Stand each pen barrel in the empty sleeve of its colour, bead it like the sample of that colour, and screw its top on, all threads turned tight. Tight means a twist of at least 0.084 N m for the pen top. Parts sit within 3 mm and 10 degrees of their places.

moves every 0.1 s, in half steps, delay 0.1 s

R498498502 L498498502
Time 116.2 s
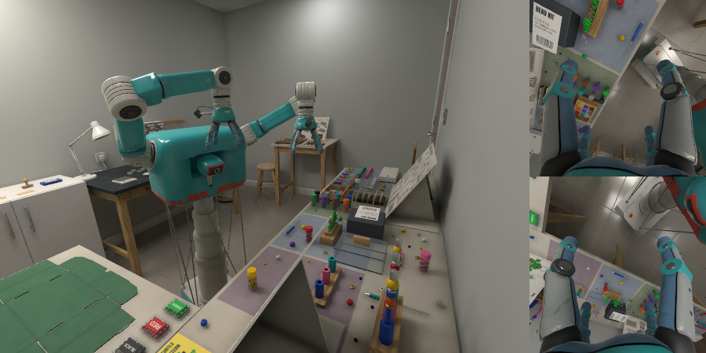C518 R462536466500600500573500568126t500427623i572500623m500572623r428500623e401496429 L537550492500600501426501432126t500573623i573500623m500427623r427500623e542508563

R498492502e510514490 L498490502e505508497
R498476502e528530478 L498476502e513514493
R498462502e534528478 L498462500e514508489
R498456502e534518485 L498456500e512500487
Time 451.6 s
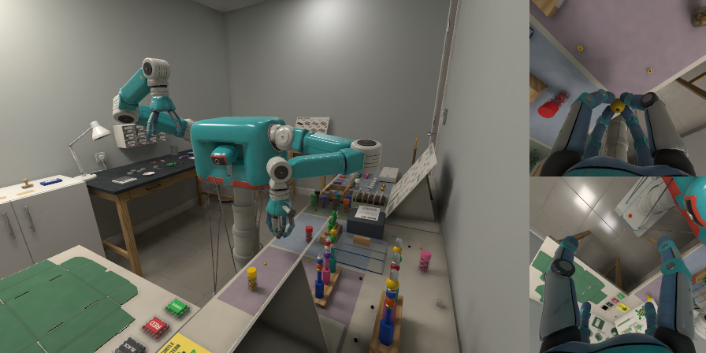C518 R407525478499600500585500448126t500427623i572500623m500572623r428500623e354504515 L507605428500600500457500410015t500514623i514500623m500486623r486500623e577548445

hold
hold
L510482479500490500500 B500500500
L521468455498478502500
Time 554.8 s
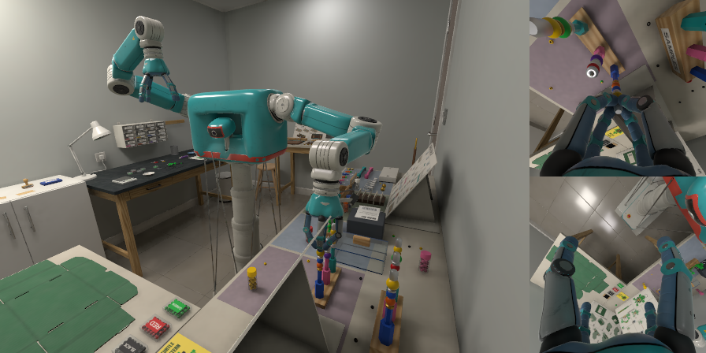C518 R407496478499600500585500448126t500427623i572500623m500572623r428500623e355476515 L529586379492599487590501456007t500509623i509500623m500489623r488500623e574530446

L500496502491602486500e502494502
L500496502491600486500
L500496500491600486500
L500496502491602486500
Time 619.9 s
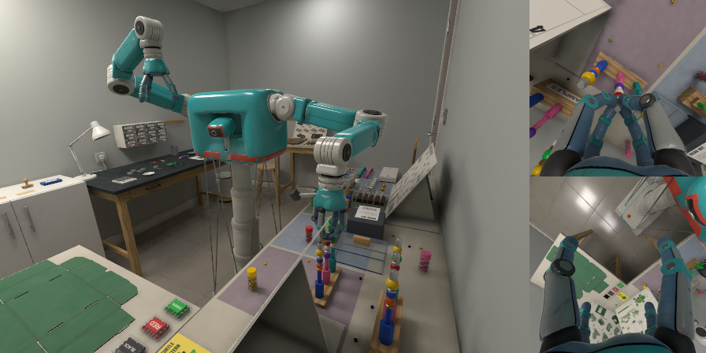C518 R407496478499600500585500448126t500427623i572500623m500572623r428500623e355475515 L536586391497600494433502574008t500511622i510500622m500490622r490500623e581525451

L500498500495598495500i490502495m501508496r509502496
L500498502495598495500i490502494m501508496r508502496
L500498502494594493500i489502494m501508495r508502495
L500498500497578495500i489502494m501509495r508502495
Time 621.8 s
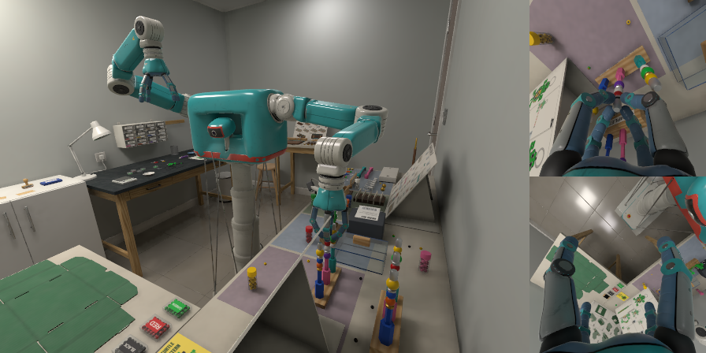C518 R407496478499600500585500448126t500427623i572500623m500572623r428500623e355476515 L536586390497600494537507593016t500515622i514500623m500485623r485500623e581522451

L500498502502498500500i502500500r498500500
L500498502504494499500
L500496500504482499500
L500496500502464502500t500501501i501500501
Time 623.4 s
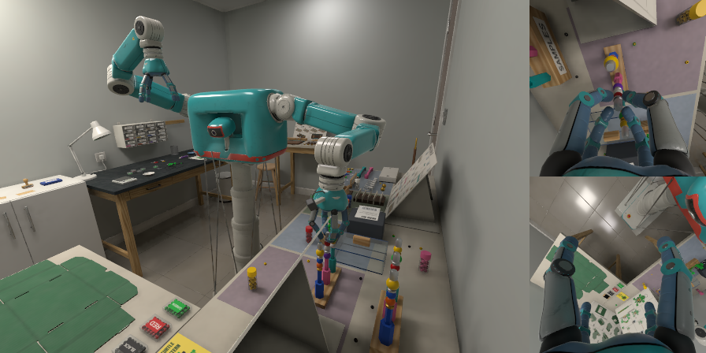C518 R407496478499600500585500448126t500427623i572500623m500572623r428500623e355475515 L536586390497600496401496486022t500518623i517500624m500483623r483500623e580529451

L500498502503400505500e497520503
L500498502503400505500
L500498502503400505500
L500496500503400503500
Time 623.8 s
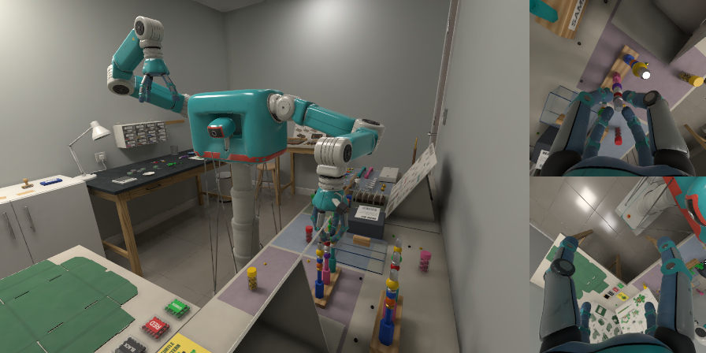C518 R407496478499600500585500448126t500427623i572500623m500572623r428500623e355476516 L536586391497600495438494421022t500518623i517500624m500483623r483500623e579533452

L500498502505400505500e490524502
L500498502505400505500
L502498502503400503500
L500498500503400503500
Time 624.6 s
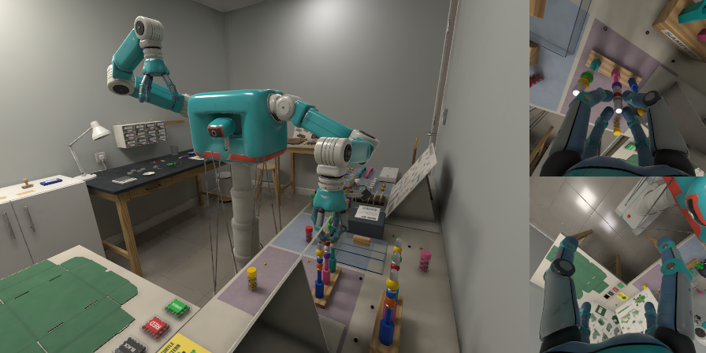C518 R407496478499600500585500448126t500427623i572500623m500572623r428500623e355476516 L536586390497600495576499436022t500518623i517500624m500483623r483500623e576542453

L500498502505400505500e494508499
L500498500505400505500
L500496500503410503500
L500498502503426503500
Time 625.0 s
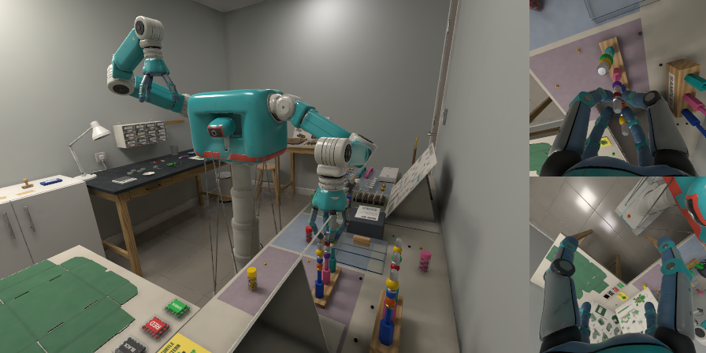C518 R407496478499600500585500448126t500427623i572500623m500572623r428500623e355475515 L536586390497600496600503505022t500518623i517500624m500483623r483500623e574545454

L500498502502450502500
L502498502500478500500
hold
L500498502500500500500
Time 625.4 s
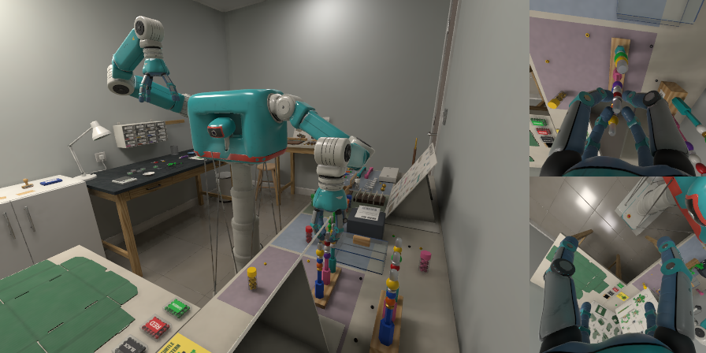C518 R407496478499600500585500448126t500427623i572500623m500572623r428500623e355475515 L536586390498600495594504535022t500518623i517500624m500483623r483500623e572548454

hold
Lt500495500i494500500m500505500r504500500
hold
Lt500494500i494500499m500505500r505500500
Lt500494500i493500499m500505500r505500500
Lt500494500m500505500r505500500
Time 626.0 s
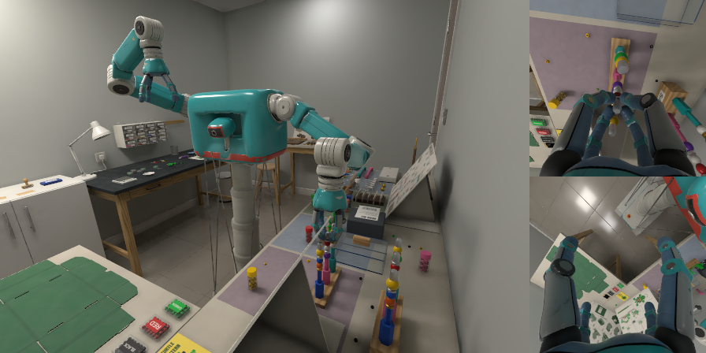C518 R407496478499600500585500448126t500427623i572500623m500572623r428500623e355475515 L536586391498600495594504535012t500513623i512500624m500487623r486500623e572548454

Lt500499499i499500499m500502499r502500499
Lt500496497i494500496m500507496r506500496
Lt500493495i489500494m500512493r511500494
Lt500490495i486500493m500514492r513500493
Lt500491495i488500493r513500493
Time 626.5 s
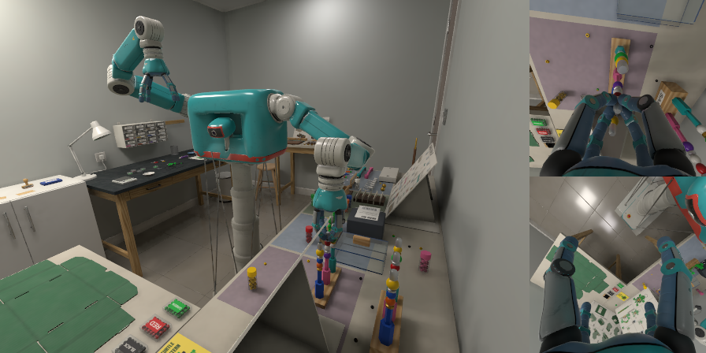C518 R407496478499600500585500448126t500427623i572500623m500572623r428500623e355475515 L536586391498600495594504535008t500510623i510500623m500489623r488500623e572548454

L500498500500506500500
L500498500500522500500
L500498502498536498500
L502498502498546498500
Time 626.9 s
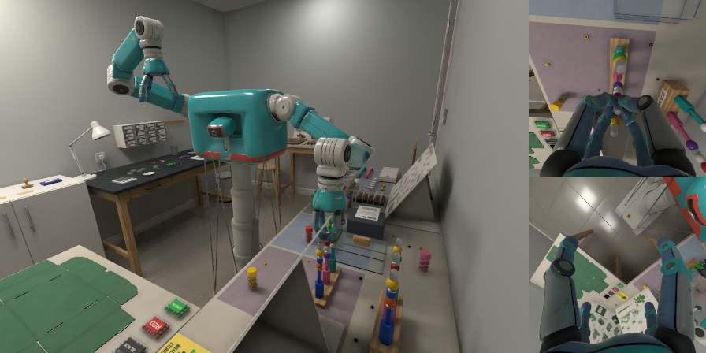C518 R407496478499600500585500448126t500427623i572500623m500572623r428500623e355475516 L536586390497600496596504528007t500509623i509500622m500489623r489500623e573547454

L502498502497562497500
L500498500497582497500
L500496500497594497500
L500498500497598495500e510480498
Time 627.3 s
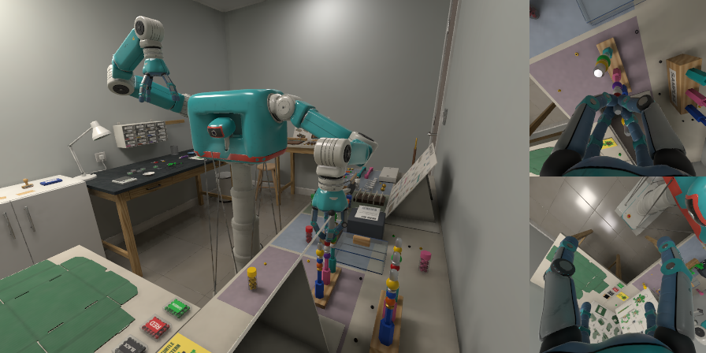C518 R407496478499600500585500448126t500427623i572500623m500572623r428500623e355475515 L536587391498600495599502489007t500509623i509500622m500489623r489500623e575543454

L502498502495600495500
L500496502495600495500
L500498502497600495500
L500498502497600497500
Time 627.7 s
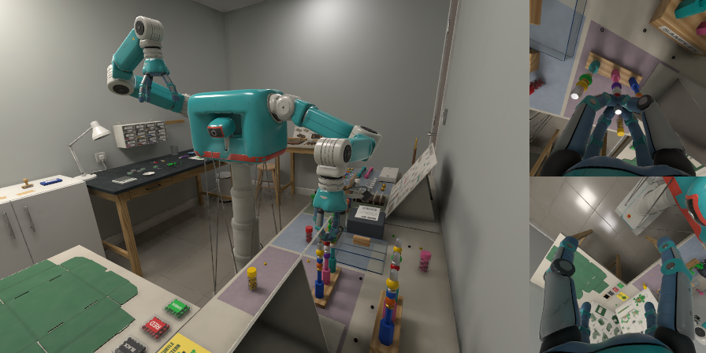C518 R407496478499600500585500448126t500427623i572500623m500572623r428500623e355475515 L536587390498600495558497418007t500509623i509500622m500489623r488500623e577538453

L502496502497600497500e506486499
L500496502495600495500
L500496500495600495500i490499494m499514492r514499492
L500498502497600495500
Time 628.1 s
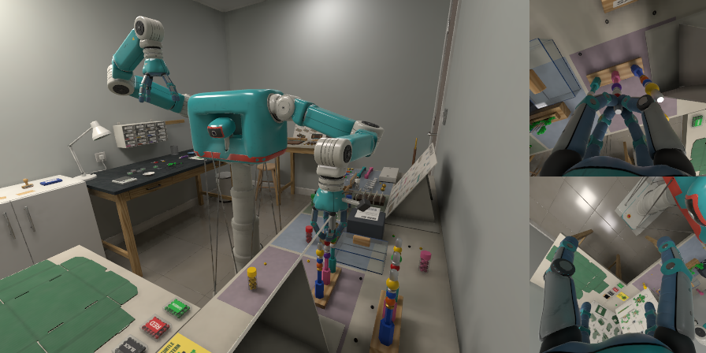C518 R407496478499600500585500448126t500427623i572500623m500572623r428500623e355476515 L536587391497600495485495401007t500509623i509500622m500489623r489500623e579534452

L502496502497600495500t500492496m499514493r514499493
L500496502495600497500i489499494m499513493r513499493
L502496500495600497500i489499494m499513493r513499493e502492500
L500498502497602495500i489499494m499514492
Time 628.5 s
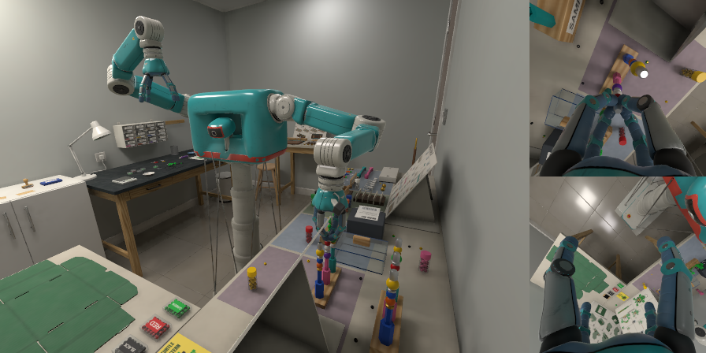C518 R407496478499600500585500448126t500427623i572500623m500572623r428500623e355476515 L536587390497600495420495440007t500509623i509500622m500489623r489500623e580529451

L500498502497600495500i489499494m499514492
L500496502497600495500i489499494m499514492r513499493
L502496500495600497500i489499494m499513492
L500498500495600497500i489499494m499513493r513499493
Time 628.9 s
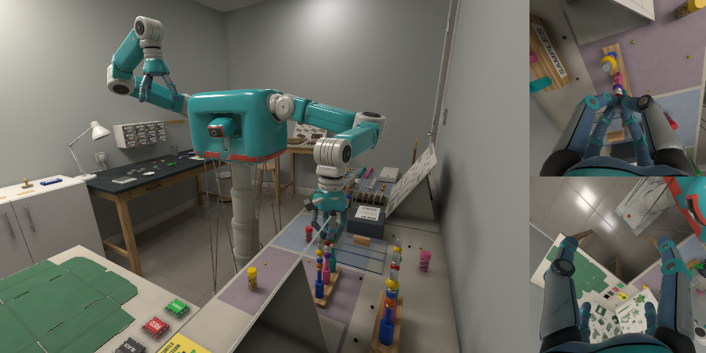C518 R407496478499600500585500448126t500427623i572500623m500572623r428500623e355475515 L536587391498600496401498512007t500509623i509500622m500489623r489500623e580526451

L502496502497600495500i489499494m499513493r513499493
L500496502497600495500i489499494m499514493r513499493e500496498
L500498500497600495500i489499494m499514492r513499493
L500498502497600495500i489499494m499514492r513499493
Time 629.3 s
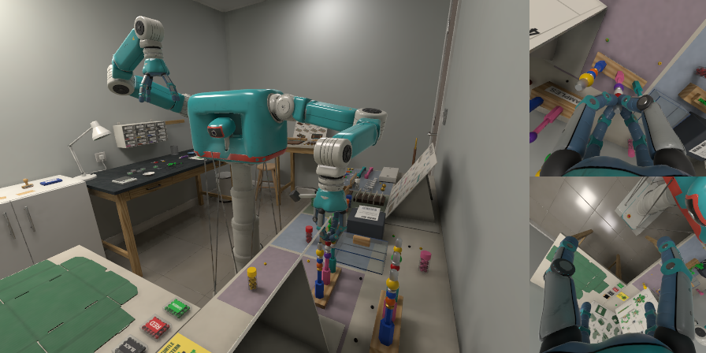C518 R407496478499600500585500448126t500427623i572500623m500572623r428500623e355476516 L536586390498600496437502577007t500509623i509500622m500489623r489500623e580524450

L502496502497592497500i489499494m499514492r513499493
L500496500498574498500i489499494m498514492r513499493
L500496500498550498500i489499494m498514492r513499493
L500496502498524498500i489499494m498514492r513499493
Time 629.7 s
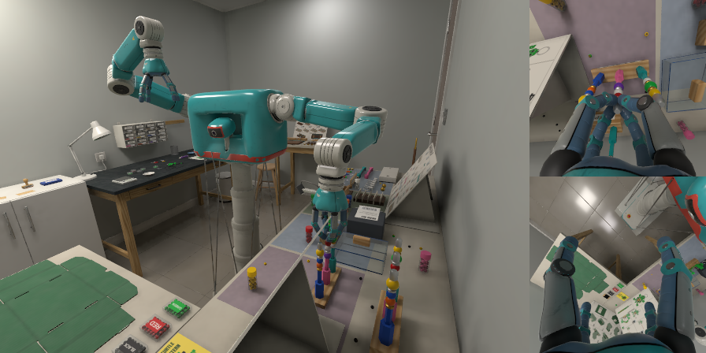C518 R407496478499600500585500448126t500427623i572500623m500572623r428500623e355476516 L536587390497600496499504600007t500509623i509500622m500489623r489500623e580522450

Li489499494m498514492r513499493
Li489499494m498514492r513499493
Li489499494m498514492r513499493
Lt500495497i494499497m499508496r507499496
Lt500499500i499500500m500501500r501500500
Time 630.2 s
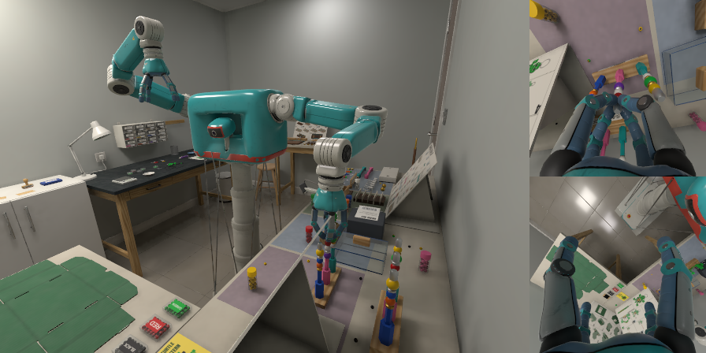C518 R407496478499600500585500448126t500427623i572500623m500572623r428500623e355476516 L536586391498600496510505599007t500509623i509500622m500489623r489500623e580522450

Lt500501500i501500500m500499500r499500500
Lt500503500i503500500m500498500r498500500
Lt500504499i504500499m500497499r496500499
Lt500506500i505500500m500495500r494500500
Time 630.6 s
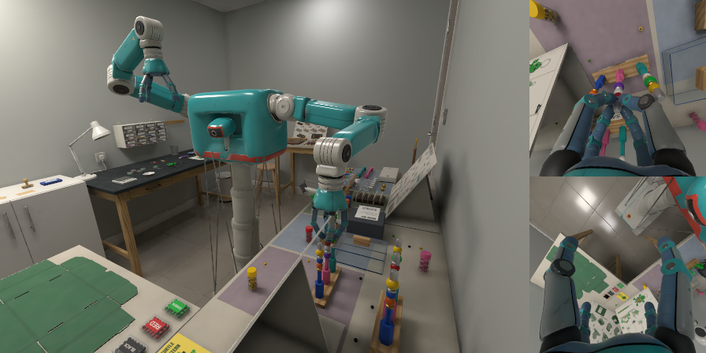C518 R407496478499600500585500448126t500427623i572500623m500572623r428500623e355476515 L536586390498600495510505599012t500512623i512500623m500486623r487500623e580522450

Lt500505500i505500500m500496500r496500500
hold
L502498502500498500500
L502496502500494500500
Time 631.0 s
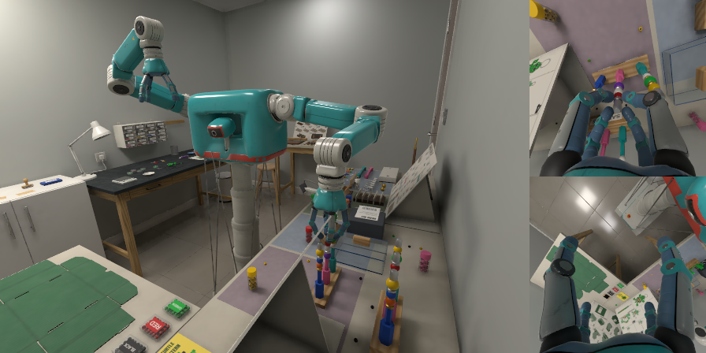C518 R407496478499600500585500448126t500427623i572500623m500572623r428500623e355476515 L536586391498600495509505599021t500517623i517500623m500483623r483500623e580522450

L500496500500482502500
L500496500502462502500
L500498502503440503500
L500498502503418505500e501516506
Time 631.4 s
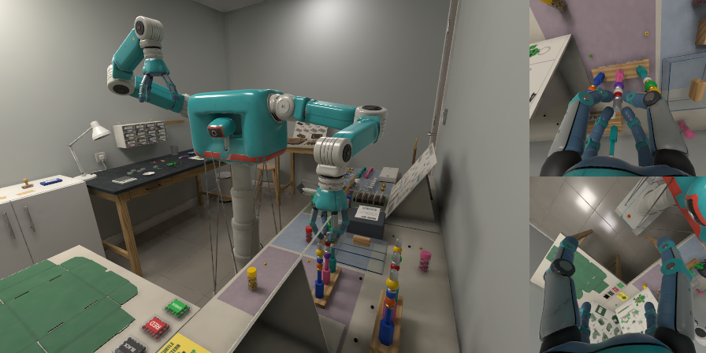C518 R407496478499600500585500448126t500427623i572500623m500572623r428500623e355476515 L536586390498600496494504600021t500517623i517500623m500482623r483500623e580522450

L500498502503404505500
L500498502503398503500
L500498502503398503500
L500498500503398505500
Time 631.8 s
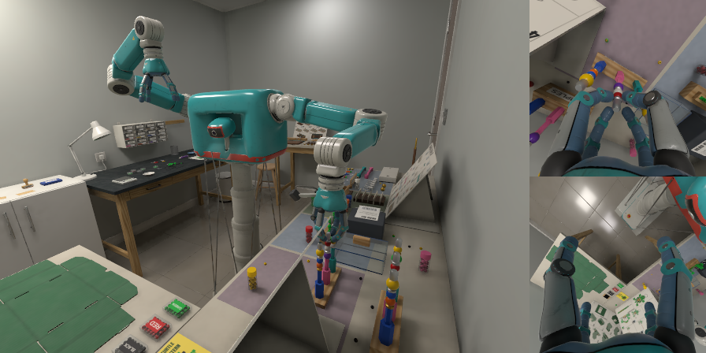C518 R407496478499600500585500448126t500427623i572500623m500572623r428500623e355475515 L536586391498600496425501566021t500517623i517500623m500482623r483500623e580524450

L500498500503398505500
L502498502503398505500
L502496502503398505500e499518504
L500496502503398505500
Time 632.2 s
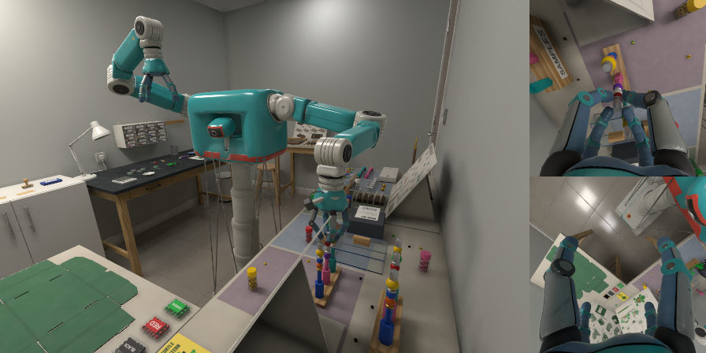C518 R407496478499600500585500448126t500427623i572500623m500572623r428500623e355475516 L536586390497600495400497494021t500517623i517500623m500482623r483500623e580526451

L500498502503396505500
L500498502505398505500
L500498502505398505500
L500498500503398505500e495522503
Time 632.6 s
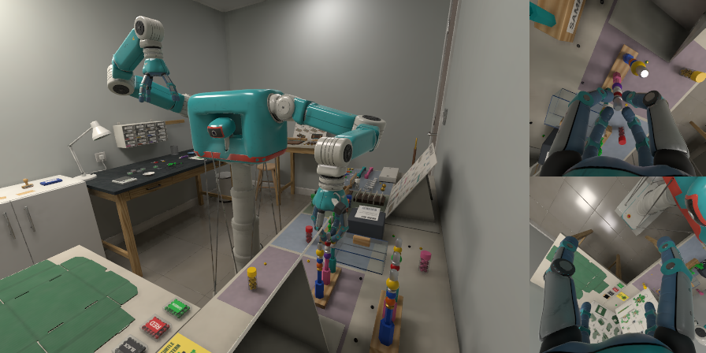C518 R407496478499600500585500448126t500427623i572500623m500572623r428500623e355476516 L536586391497600496434495425021t500517623i517500623m500482623r483500623e580530451

L500498500503398503500
L500498502503398503500
L500496502503398505500
L500498502503398505500e493524504
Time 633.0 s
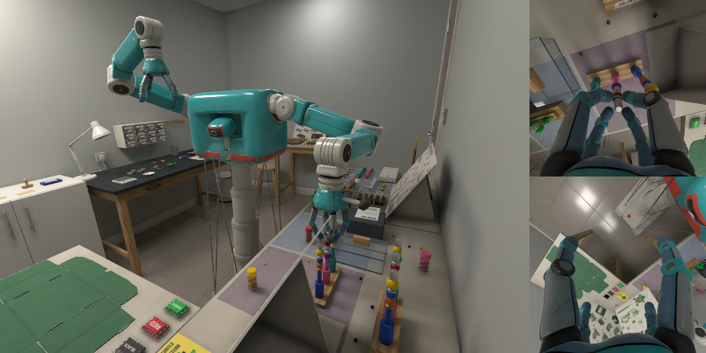C518 R407496478499600500585500448126t500427623i572500623m500572623r428500623e355475515 L536586390498600495506495400021t500517623i517500623m500482623r483500623e579533452

L500498500505398505500
L500498502505398505500
L500496502503398503500
L500498502503398503500e489528504
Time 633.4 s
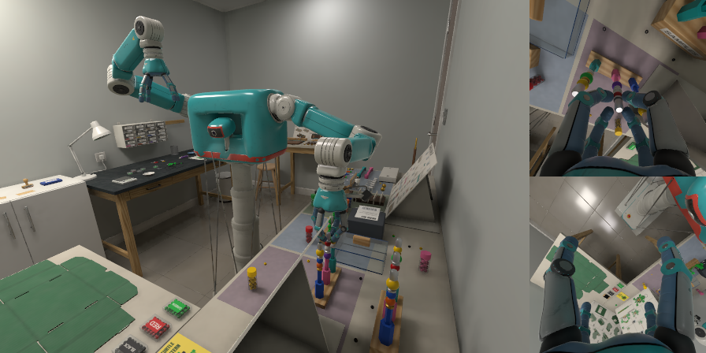C518 R407496478499600500585500448126t500427623i572500623m500572623r428500623e355476515 L536586391497600496575499434021t500517623i517500623m500482623r483500623e577538453

L500498500503398505500
L500498500503398505500
L500498502503408505500
L500498502503426503500
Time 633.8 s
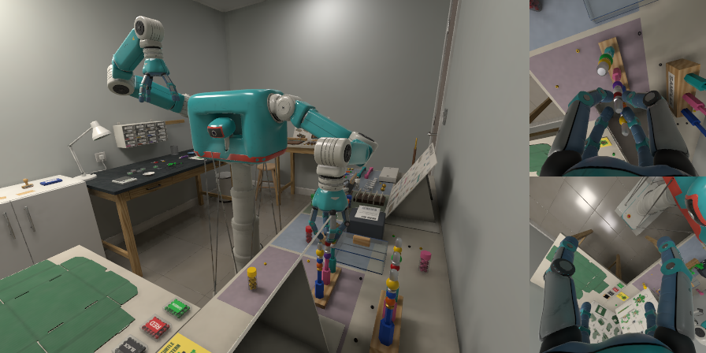C518 R407496478499600500585500448126t500427623i572500623m500572623r428500623e355476515 L536586390498600495600503505021t500517623i517500623m500482623r483500623e575544454

L502496502502450502500
L500496500500476502500
hold
L500498502
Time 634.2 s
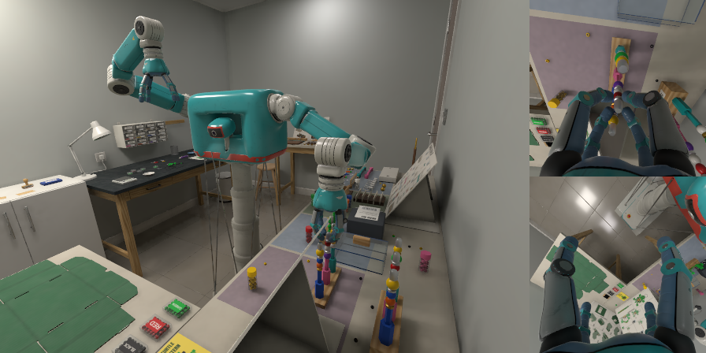C518 R407496478499600500585500448126t500427623i572500623m500572623r428500623e355476516 L536586390497600495593504536021t500517623i517500623m500482623r483500623e573546454

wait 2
Lt500497500i498500500m500504500r502500500
Lt500495500i496500500m500505500r504500500
Lm500505500
Lt500495500i496500500m500506499r504500500
Lt500495500i496500500m500506499r504500500
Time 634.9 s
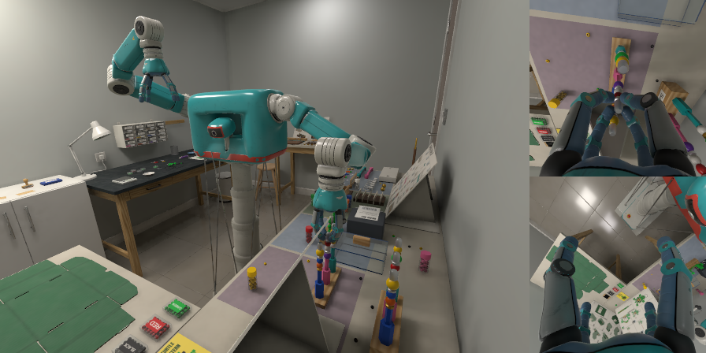C518 R407496478499600500585500448126t500427623i572500623m500572623r428500623e355476515 L536586391497600495593504535013t500513623i514500623m500486623r485500623e573547454

Lt500495500i496500500m500505500r504500500
Lt500501500i495500500m500500499r499500500
Lt500501499i495500500m500500499r499500500
Lt500497498i499500499m500504498r503500499
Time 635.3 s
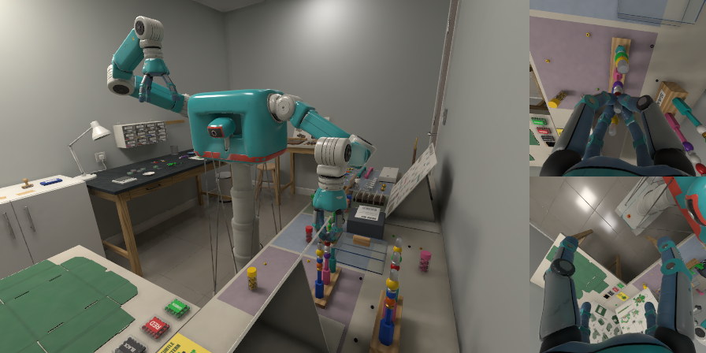C518 R407496478499600500585500448126t500427623i572500623m500572623r428500623e355476515 L536586391497600495594504535009t500511624i511500623m500488624r487500624e573546454

Lt500492497i494500496m500510496r509500496
L500498502500502500500t500491496i492500494m500513494r512500494
L500498502500514498500i491500495r511500495
L502498500500530498500i492500496
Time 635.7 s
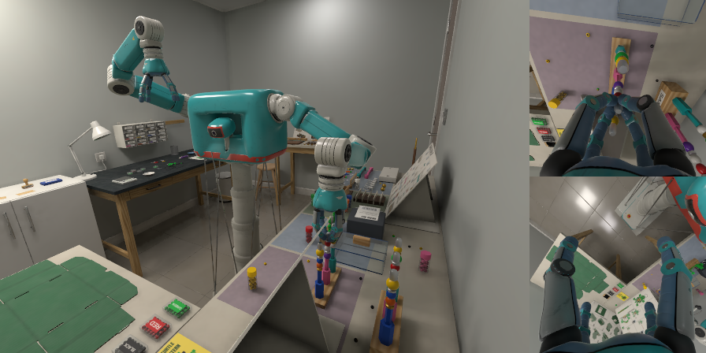C518 R407496478499600500585500448126t500427623i572500623m500572623r428500623e355476515 L536586391497600495594504535007t500510623i509500622m500489623r487500623e573546454

L500498500500542498500r511500495
L500498502498552498500m500513494e504492499
L500498502497572497500t500492496m500513493
L502498502497590495500r512500494
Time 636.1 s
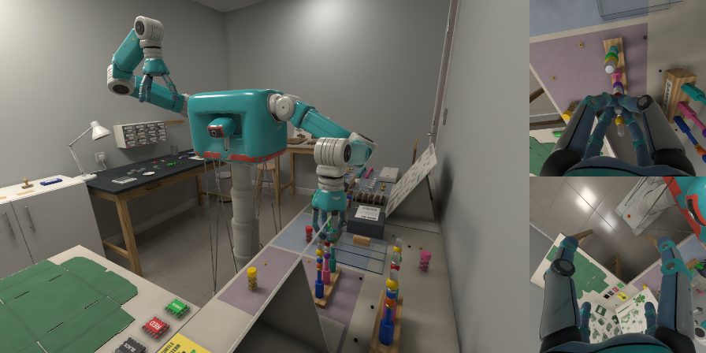C518 R407496478499600500585500448126t500427623i572500623m500572623r428500623e355475515 L536586391497600496600503505007t500509623i508500622m500489623r487500623e574544454

L502498500495598495500m500514493
L500498500495600497500t500491496
L500498502497600497500i491500495e507482496
L500498502497600495500t500491495m500514492r513500493
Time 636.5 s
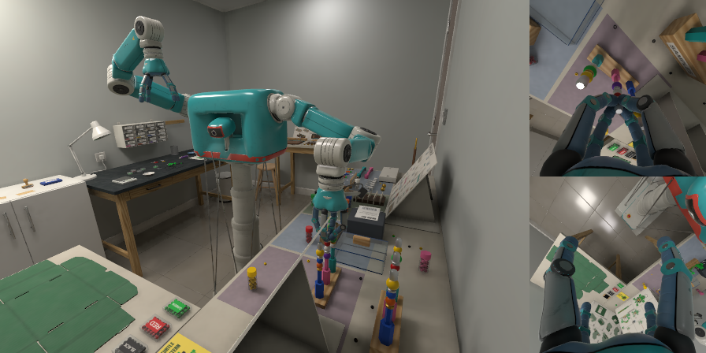C518 R407496478499600500585500448126t500427623i572500623m500572623r428500623e355475515 L536586390497600495578499437006t500509623i508500622m500490624r488500623e577539453

L500498500497600495500
L500498500495600495500t500490495m501515492
L500498502495600497500t500490494m501515491r514500492
L502498502497600497500t500489494i490500495m501516491
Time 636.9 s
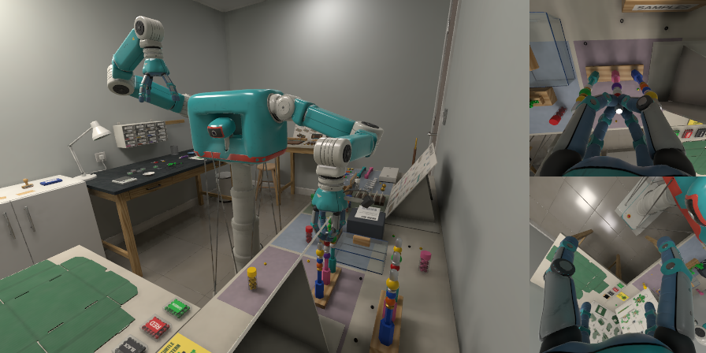C518 R407496478499600500585500448126t500427623i572500623m500572623r428500623e355476516 L536586390498600495513496401006t500509623i508500622m500490623r488500623e578534452

L502498502497600495500m501516491e502488498
L500498502495600495500m501515491
L500498502495600495500
L500498502497600495500
